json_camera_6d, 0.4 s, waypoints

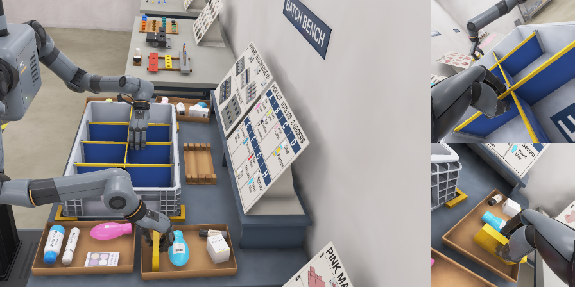R -173 289 1233, -10 84 53, 99 1 17, 13, tips 17 31 123, 25 61 125, 6 61 124, -14 60 121. L -309 6 1614, -9 92 39, -9 -40 91, 10, tips 17 -33 123, 25 -60 125, 6 -59 124, -14 -60 120. Base. Camera 972, 9 -85 -52
{"right": {"position": [-0.173, 0.289, 1.233], "rotation": [-0.139, -0.535, 0.833, 0.985, 0.009, 0.170], "gripper": 0.013, "thumb": [0.017, 0.031, 0.123], "index": [0.025, 0.061, 0.125], "middle": [0.006, 0.061, 0.124], "ring": [-0.014, 0.060, 0.121]}, "left": {"position": [-0.309, 0.006, 1.614], "rotation": [-0.992, -0.051, -0.119, -0.090, -0.397, 0.914], "gripper": 0.010, "thumb": [0.017, -0.033, 0.123], "index": [0.025, -0.060, 0.125], "middle": [0.006, -0.059, 0.124], "ring": [-0.014, -0.060, 0.120]}, "base": [0.000, 0.000, 0.000]}

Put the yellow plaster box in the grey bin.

{"right": {"position": [-0.169, 0.243, 1.207], "rotation": [-0.139, -0.535, 0.834, 0.986, 0.008, 0.169], "gripper": 0.000, "thumb": [0.020, 0.054, 0.115], "index": [0.024, 0.045, 0.119], "middle": [0.006, 0.054, 0.122], "ring": [-0.014, 0.057, 0.120]}, "left": {"position": [-0.310, -0.033, 1.607], "rotation": [-0.989, -0.038, -0.142, -0.116, -0.397, 0.911], "gripper": 0.058, "thumb": [0.017, -0.009, 0.123], "index": [0.027, -0.084, 0.125], "middle": [0.006, -0.085, 0.125], "ring": [-0.015, -0.080, 0.122]}, "base": [0.000, 0.000, 0.000]}
